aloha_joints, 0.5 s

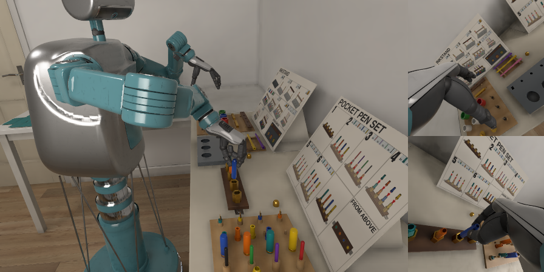R joints 99 47 -109 127 -137 90 -65, 472 -226 99, 3 -1 -100, 87 -49 3, 1, tips 15 36 124, 15 61 125, 6 44 64. L joints 52 48 -23 143 52 -115 56, 409 238 225, 0 0 -100, -100 0 0, 96, tips 15 12 123, 21 -106 124, 4 -106 125. Torso joints 285. Base. Camera 388 -909 492, 0 92 -40, 100 -3 -7
[0.899, 0.831, -0.403, 2.503, 0.916, -2.011, 0.977, 1.00, 0.015, 0.012, 0.123, 0.021, -0.106, 0.124, 0.004, -0.106, 0.125, 1.723, 0.828, -1.900, 2.209, -2.397, 1.572, -1.136, 0.01, 0.015, 0.036, 0.124, 0.015, 0.061, 0.125, 0.006, 0.044, 0.064, 0.285, 0.000, 0.000, 0.000]

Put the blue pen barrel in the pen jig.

[0.899, 0.831, -0.403, 2.503, 0.916, -2.011, 0.977, 1.00, 0.015, 0.012, 0.123, 0.021, -0.106, 0.124, 0.004, -0.106, 0.125, 1.700, 0.824, -1.913, 2.199, -2.426, 1.561, -1.125, 0.00, 0.016, 0.044, 0.121, 0.016, 0.054, 0.123, 0.006, 0.044, 0.064, 0.285, 0.000, 0.000, 0.000]
